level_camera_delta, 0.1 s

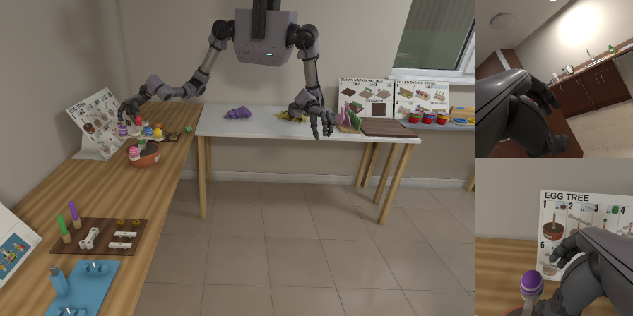R -524 522 1307, -13 85 -51, -97 1 26, 61, tips 15 9 124, 24 85 126, 5 85 126, -11 40 66, -27 38 59. L 347 438 1005, 7 77 -63, -32 62 72, 41, tips 15 -19 124, 23 -75 126, 5 -74 125, -11 -40 66, -27 -38 59. Base. Camera 733, 2 48 88, 100 -4 0

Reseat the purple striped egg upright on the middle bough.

R499503498500500500500t500500500i500500500m500500500r500500500l500500499 L500500500500500500501t500500500i500499500m500499500r500500500l500500500 B500500500
